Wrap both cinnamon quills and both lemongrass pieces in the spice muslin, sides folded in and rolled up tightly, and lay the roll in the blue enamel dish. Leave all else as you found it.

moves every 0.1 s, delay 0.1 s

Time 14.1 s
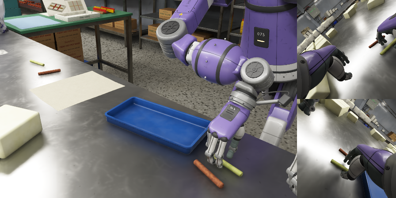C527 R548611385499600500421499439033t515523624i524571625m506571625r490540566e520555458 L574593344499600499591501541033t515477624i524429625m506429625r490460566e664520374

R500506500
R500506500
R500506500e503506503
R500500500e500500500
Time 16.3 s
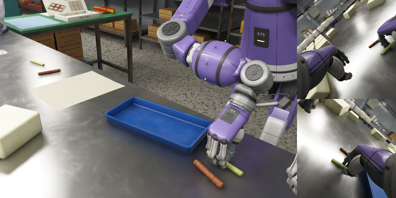C527 R548613385499600500421499439010t515533625i524558625m506558625r490540566e520556459 L574593344499600499591501541033t515477624i524429625m506429625r490460566e664520374

Rm500494498r500500497
Rt501513496r500500497
hold
Rm499494497r500500497
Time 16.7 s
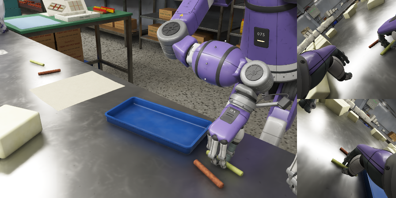C527 R548613385499600500421499439009t515534625i524558626m507558626r490540562e520556459 L574593344499600499591501541033t515477624i524429625m506429625r490460566e664520374

R499498500
R500491500499500501500t502513496r500501497
R500481500
R500470502498500502500
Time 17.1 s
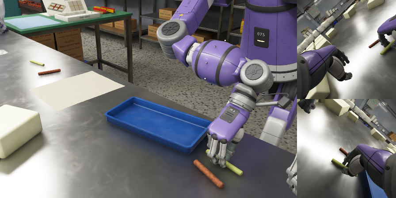C527 R548612385499600499421499439009t515534625i524558626m506558625r490540559e520555459 L574593344499600499591501541033t515477624i524429625m506429625r490460566e664520374

R496466507498499502500r500501499 L497500502
R490470516499497502500e478487509 L491501507500499500500
R482477527500495501500e469488520 L481502515500498500500
R475486537501493500500r500501499e462491533 L471503523500496500500
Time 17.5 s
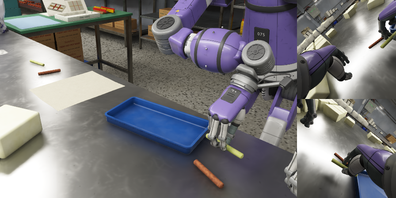C527 R546599387496600497422495438009t515534625i524558626m506558625r490542557e515551460 L573593345499600499591501541033t515477624i524429625m506429625r490460566e663520373

R471492542501492499500e461494542 L464504529500495500500
R470494544501492499500e462493547 L460505532500495500500
R470493545502492499500e465490551 L458505533500496500500
R471493545502492499500e469487554 L458506533500496500500
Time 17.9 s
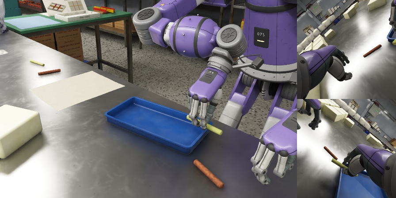C527 R535595404497600497429496430009t515534625i524558626m506558625r490543556e499548476 L560595356500600499589501546033t515477624i524429625m506429625r490460566e653524369

R471494544502492498500e473485556 L459510532500497500500
R473496541502492498500e478484556 L462513530
R476495535501493499500e485484550 L468512525
R482495526501495500500 L477509519
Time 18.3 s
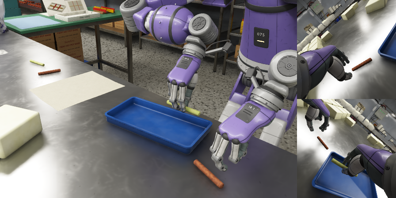C527 R523592422499600499437499422009t515534625i524558626m506558625r490543556e488542498 L543599369500600499587500550033t515477624i524429625m506429625r490460566e636530366

R490498516 L487506511
hold
hold
L500500500
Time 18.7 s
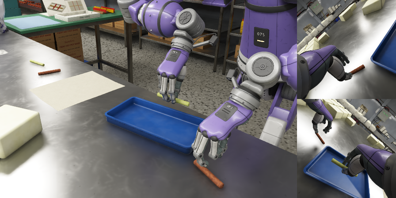C527 R518591430499600499441499419009t515534625i524558626m506558625r490543556e486538510 L536601375500600499587501550033t515477624i524429625m506429625r490460566e628534367

hold
hold
hold
L501507500
Rt501513496i498493498 L502514501501501500500
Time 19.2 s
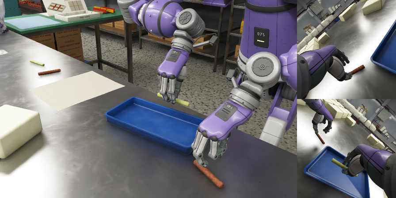C527 R518591429499600499441499419009t515534625i524558626m506558625r490543556e486539509 L536602375500600499587501550033t515477624i524429625m506429625r490460566e628534367

L502521502501502500500
L502524502500502501500
L501521501
L501515500
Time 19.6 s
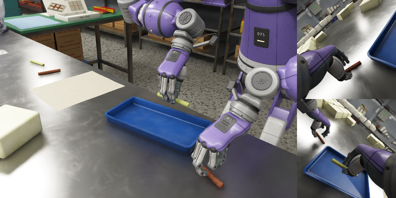C527 R518591429499600500441499419009t515534625i523558626m506558625r490543556e486539509 L537610376499600500588501548033t515477624i524429625m506429625r490460566e628537368

L500507500500500500500
hold
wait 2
Lt500496500i500505500m500505500
hold
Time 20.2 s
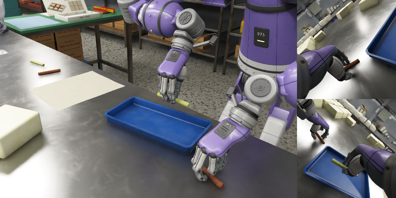C527 R518591429499600499441499419009t515534625i523558626m506558625r490543556e486539509 L537613375499600500588501548033t515477624i524429625m506429625r490460566e628540368

Li500505500m500505500
Lt500497501i500505500m500505500
Lt500497500i500505500m500505500
Lt500496500i500506500m501505500
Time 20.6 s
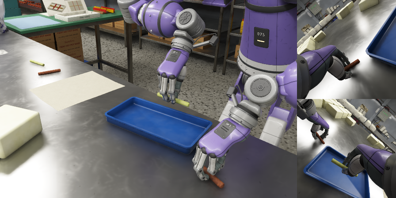C527 R518591429499600499441499419009t515534625i523558626m506558625r490543556e486539509 L537613375499600500588501548021t515473624i524436626m506436625r490460566e628540368

Lt500495500i500506500m501505500
Li500506500m500505500
Lt500496500i500506500m500506500
Lt500498499i499502499m500501499
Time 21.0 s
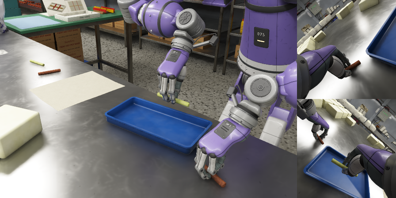C527 R518591429499600499441499419009t515534625i523558626m506558625r490543556e486539509 L537613375499600500588501548013t515469625i524441626m507441626r490460566e628540368

Lt500492497i499503498m500502498r500500498
Lt501488496i499504498m499504497r500500497
Lt501487496i499505498
Lt501489497r500500497
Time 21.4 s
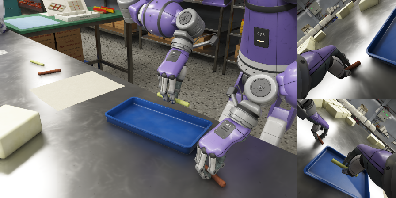C527 R518591429499600500441499419009t515534625i523558626m506558625r490543556e486539509 L537613375499600500588501548011t515468624i524442625m506442625r490460564e628540368

Li499506498m500506498r500500497
hold
Lr500500497
L500496500
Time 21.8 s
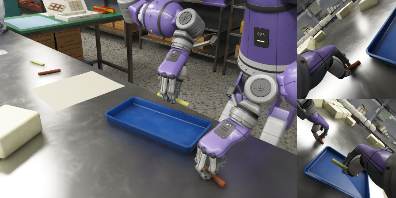C527 R518591429499600499441499419009t515534625i523558626m506558625r490543556e486539509 L537613375499600500588501548010t515468624i524442625m506442625r490460561e628540368

L500489500r500499497
L501478501e503487496
L503469505e505482495
L508465514r500499498
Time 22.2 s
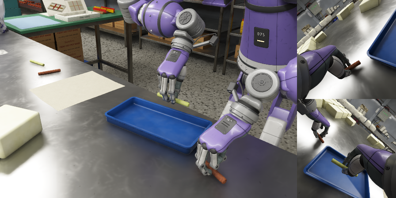C527 R518591429499600499441499419009t515534625i523558626m506558625r490543556e486538509 L537607376499600500588501548010t515468624i524443625m507442625r490459558e630535367

L515469526
L521475536
L524480541
L521486537e504498500
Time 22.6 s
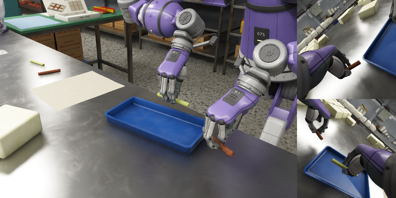C527 R518591429499600500441499419009t515534625i523558626m506558625r490543556e486538509 L543595385499600500588501548010t515468624i524443625m507442625r490458556e633532367

L516490528
L509495516t502489497r500499500
L504498507
hold
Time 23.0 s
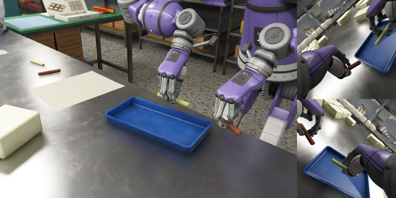C527 R518591429499600499441499419009t515534625i523558626m506558625r490543556e486539509 L550591397499600500588501548010t515468624i524443625m507442625r490458556e635532367

hold
hold
hold
B500498500
B500495500
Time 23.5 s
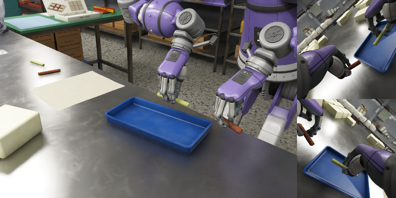C527 R518591429499600499441499419009t515534625i523558626m506558625r490543556e486538509 L550591397499600500588501548010t516468624i524442625m507442625r490457556e635532367

B500492500
L499500501500499499500 B500489500
B501486500
L500500500500500500500 B501484500
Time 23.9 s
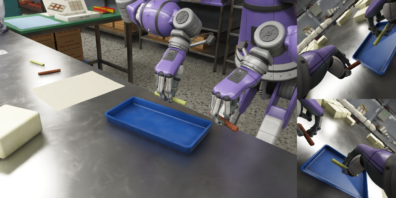C527 R516591432499600500441499419009t515534625i523558626m506558625r490543556e484538511 L547591400500600500587500549010t516468624i524442625m507442625r490457556e632532369

B501482500
L500500500 B500479500
B500477500
Rt501512496i499492497m500495498 B501474500
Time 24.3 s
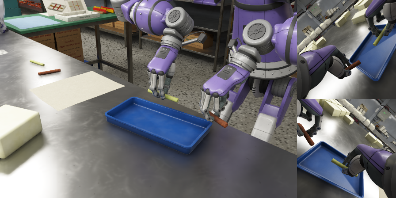C527 R510591437499600500441499419009t515534625i523558626m506558625r490543556e478538516 L542591405499600500588500548010t516468624i524442625m507442625r490457556e627532374

B501472500
B501470500
B501468500
B501467499
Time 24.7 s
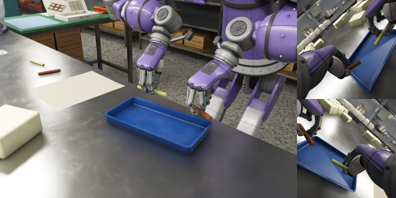C527 R502591446499600500441499419009t514534625i524557625m506558625r490543556e470538524 L533591413499600500588500548010t516468624i524442625m507442625r490457556e619532382

B501465499
B501464500
B501462500
B501461500
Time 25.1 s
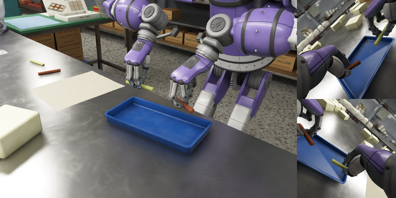C527 R490591457499600500441499419009t514534625i524557625m506558625r490543556e457538537 L521591425499600500588501548010t516468624i524442625m507442625r490457556e606532394

B501460500
B502458500
B502458500
B501458500
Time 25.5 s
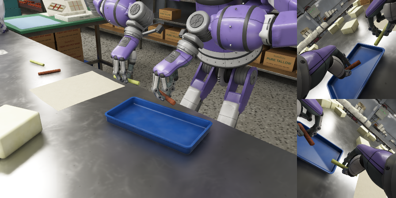C527 R478591469499600499441499419009t514534625i524557625m506558625r490543556e445538549 L509591437499600500588501548010t516468624i524442625m507442625r490457556e593532406

B501458500
R501500500500499500500 B501457500
B501457499
B501458499
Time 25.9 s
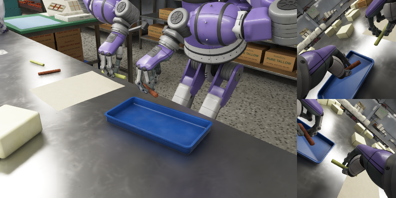C527 R467591480499600499441499419009t514534625i524557625m506558625r490543556e436538558 L498591448499600500588501548010t516468624i524442625m507442625r490457556e584532415

B502458500
B502459500
B501460500
B501461500
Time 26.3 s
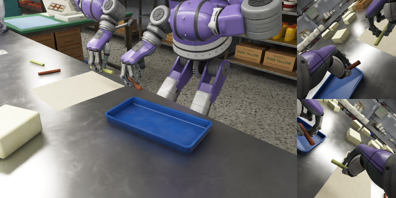C527 R453591493500600499441499419009t514534625i524557625m506558625r490543556e421538574 L484591461500600500588500548010t516468624i524442625m507442625r490457556e569532430

B501461500
B501462500
Lt500489497m499505497 B501465500
B501466500
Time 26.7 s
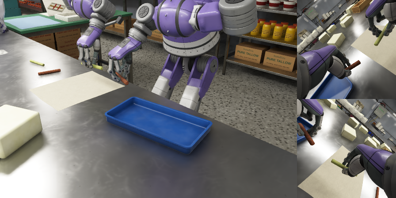C527 R443591503500600499441499419009t514534625i524557625m506558625r490543556e412538582 L475591471500600500588500548010t516468624i524442625m507442625r490457556e561532438

Rt503513496 B501468499
B501469500
B501472500
B501474500
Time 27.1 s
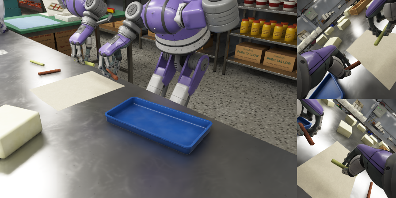C527 R434591512500600499441499419009t515534625i524557625m506558625r490543556e403538591 L465591480499600500588501548010t515468624i524443625m506442625r490457556e551532448

B501477500
B501479500
B500481500
B500484500
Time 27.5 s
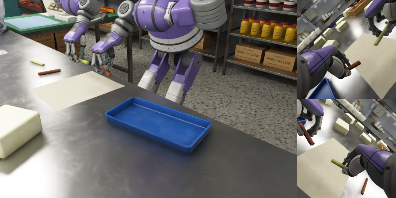C527 R427591519500600499441499419009t515534625i524557625m506558625r490543556e396538598 L459591486500600500588500548010t515468624i524443625m506442625r490457556e544532455

B500486500
B501489500
B500492500
B500494500
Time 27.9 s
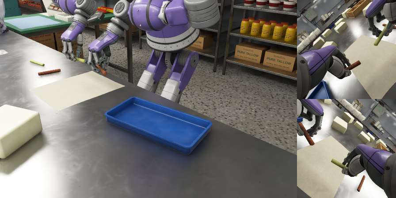C527 R423591522500600499441499419009t515534625i524557625m506558625r490543556e392538602 L455591490499600500588501548010t515468624i524443625m506442625r490457556e540532459

hold
hold
hold
R494501502 L496503504500498500500
